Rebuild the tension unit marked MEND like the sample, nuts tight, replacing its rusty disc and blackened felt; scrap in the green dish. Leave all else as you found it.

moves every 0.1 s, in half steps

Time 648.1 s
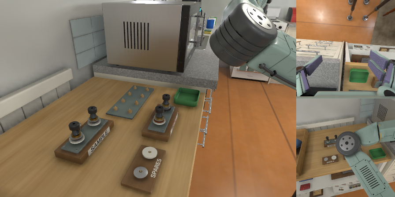C529 R592560425500600500474500404120e547520349

R500500500500500500460
R487500494500500500460
R466500483500500500460
R437500469500500500460
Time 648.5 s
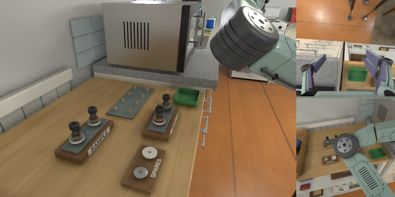C529 R590560423500600500474500404105e547521347

R411498458500500500460e505518418
R395498450500500500460e516508405
R392496448500500500460e528494404
R392496448499500502462e529496416
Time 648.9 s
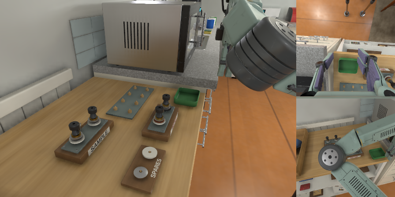C529 R570560414501600501473501404069e550524329

R392496448e527498433
R393496446e530492441
R390498447e525498450
R392498448e513510464
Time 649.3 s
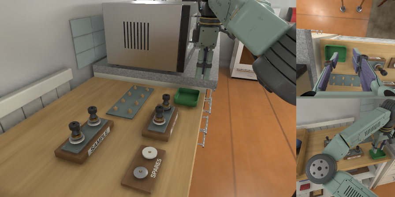C529 R548559403501600500474500404040e555524316

R392500448e517498470
R390504447e519488476
R394508449e511498483
R410516457e500512491
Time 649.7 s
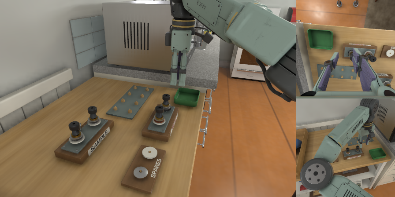C529 R523560391501600500474500404040e558524312

R435526470
R463524484
R485512495
hold
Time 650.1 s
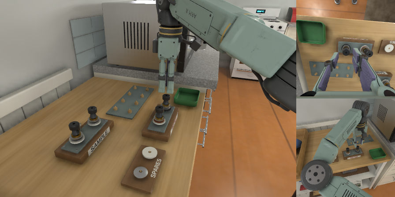C529 R516564387500600500473500404040e557527311

hold
hold
hold
R498516499
R496532498
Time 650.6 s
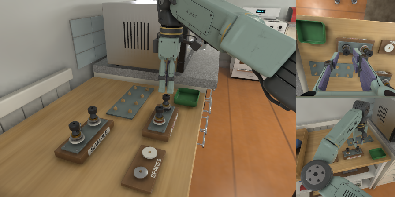C529 R517564387500600500474500404040e557527310

R496542498
R499538502
R502526501
R500514500
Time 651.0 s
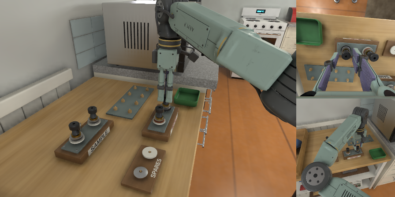C529 R516572387500600500474500404040e557531309

hold
hold
R500498500500500500474
hold
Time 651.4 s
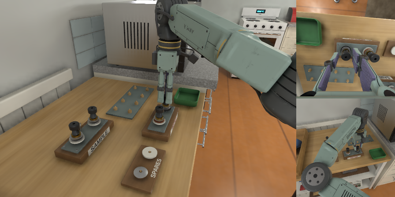C529 R516572387500600500474500404039e557531309

hold
hold
hold
hold
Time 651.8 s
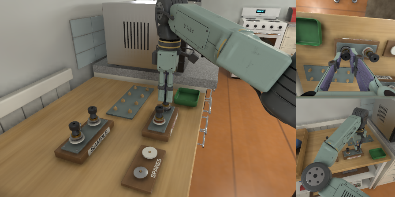C529 R516572387500600500473500404024e557531309

hold
hold
hold
hold
R500500500500456500500
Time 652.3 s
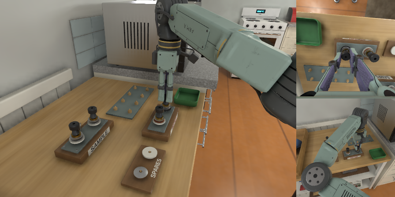C529 R516572387500600500473500404023e557531309

R500500500500412500500
R500500500500388500500
R500500500500390500500
R500500500500390500500
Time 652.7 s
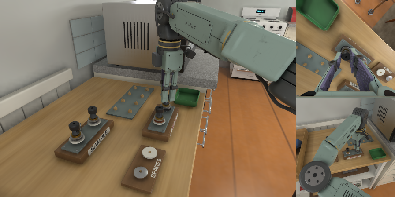C529 R516572387500600500540500408023e559526309

R499500502500388500500
R499500502500388500500e508480502
R501500503500388500500e504492500
R499500502502390501500e503494499
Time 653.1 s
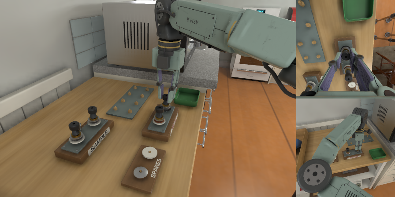C529 R516572387500600500594500465023e561521309

R499500502502390501500e498504499
R499500502502386501500
R499500502500386500500e498508499
R499500502500388500500
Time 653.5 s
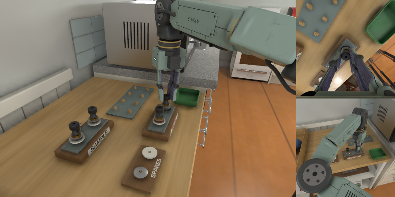C529 R516572387500600500591500541023e561521309

R498500504500388500500e502496501
R498500504501388503500e498502499
R498500504501388503500
R498500504499386502500e498504499
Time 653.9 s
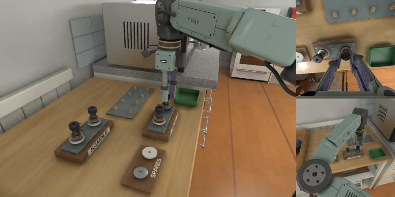C529 R516572387500600500534500594023e561520309

R498500504500388500500e500502500
R499500502500388500500e498506499
R499500502499390502500e498504499
R499500502499388502500e500498500
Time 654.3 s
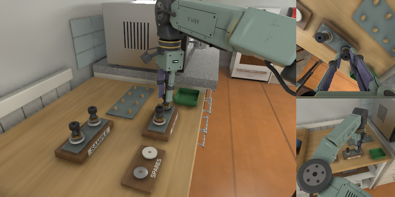C529 R516572387500600500458500591023e561521309

R499500502499388502500e497504501
R497500501500390500500
R497500501500388500500e497504501
R497500501500386500500e500498500
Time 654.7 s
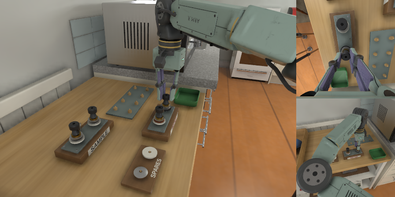C529 R516572387500600500406500535023e561520309

R497500501500394500500
R497500501499430502500
hold
R498500499500494500500
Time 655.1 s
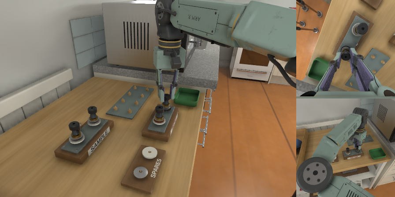C529 R516572387500600500401500485023e562518310

hold
hold
R498500499500548500510
R498500499500594500508
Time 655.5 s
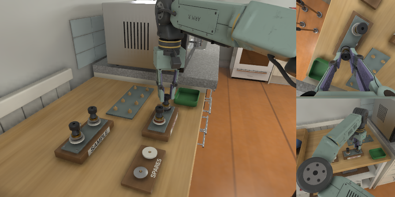C529 R516572387500600500400500494024e562519310

R498500499500616500500e484542496
R500500500500618500500
R500500500500618500500
R500500500500618500500
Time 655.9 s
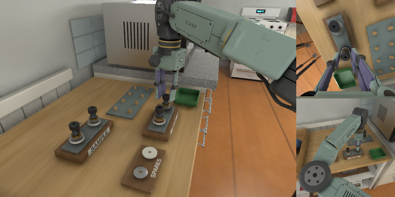C529 R516572387500600500422500562031e558527309

R500500500500616500500
R500500500500618500500e498504499
R500500500500618500500
R500500500500620500500e504494497
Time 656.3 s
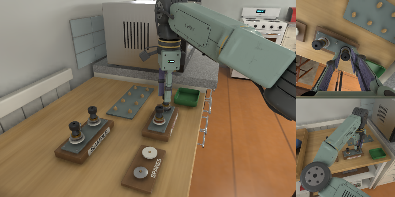C529 R516572387500600500503500600031e557530309

R500502500500618500500e504496497
R498500499500616500500
R500498500500620500500e500498500
R499500502500620500500
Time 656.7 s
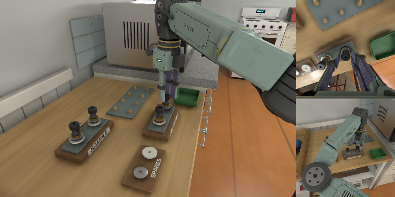C529 R516572387500600500576500565031e557530309

R500500500500618500500e500502500
R500502500500616500500e503494499
R500500500500618500500
R500498500500618500500e500498500
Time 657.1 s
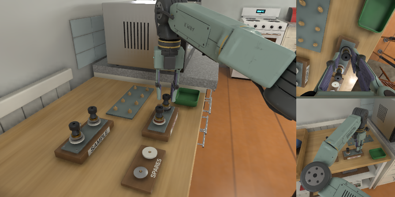C529 R516572387500600500600500498031e557530309

R499500502500618500500e502496501
R500500500500618500500
R502500501500618500500e500500500
R500500500500618500500e500498500
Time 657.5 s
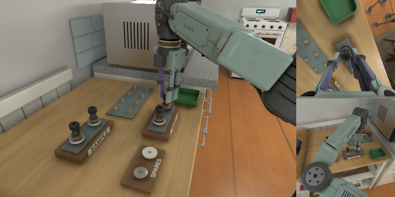C529 R516572387500600500566500425031e557530309

R500500500500618500500e500500500
R500500500500618500500e502496501
R500500500500616500500
R500500500500612500500
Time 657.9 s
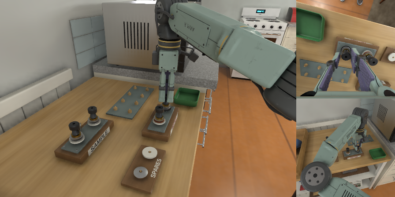C529 R516572387500600500478500402031e557530309

R502500501500570500500
R500502500500530500500
R500500500
R500500500
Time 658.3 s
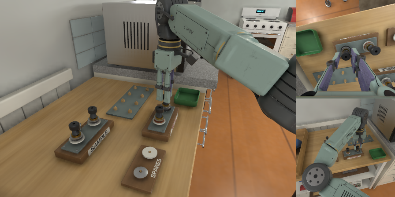C529 R516572387500600500449500414032e556533309

R500500500500498500488
R500500500500492500500
R500500500500478500500
R500500500500444500500
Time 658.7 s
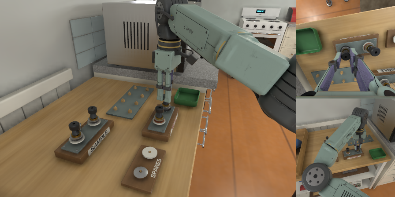C529 R516572387500600500452500412024e556532309

R502500501500408500500e512468499
R502500501500388500500
R502500501500384500500
R501500503501386498500
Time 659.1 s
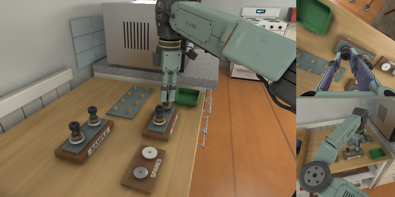C529 R516572387500600500525500403024e559526309

R501500503501384498500
R501500503500384500500e508480502
R501500503500386500500e502492501
R501500503500386500500e502494501
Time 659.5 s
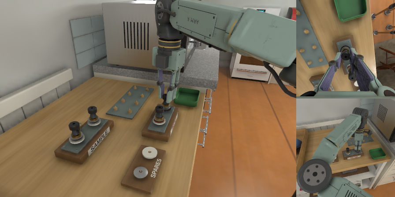C529 R516572387500600499587500451024e561521309

R499500502502382501500e498504499
R498500504502382501500
R498500504502384501500e497504501
R498500504502384501500
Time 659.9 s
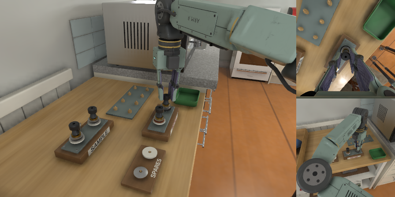C529 R516572387500600499598500521024e561521309

R498500504502384501500e496510498
R498500504502384501500e498504499
R498498504502384501500e498506499
R497498501499386502500e500500500
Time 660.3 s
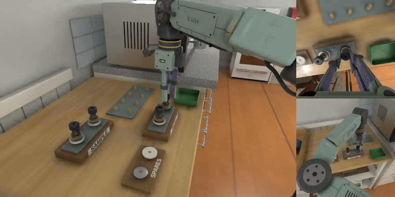C529 R516572387501600500543500590024e561521309

R497498501499382502500e502496501
R497498501499382502500e500500500
R497498501499382502500
R497498501499382502500e498504499
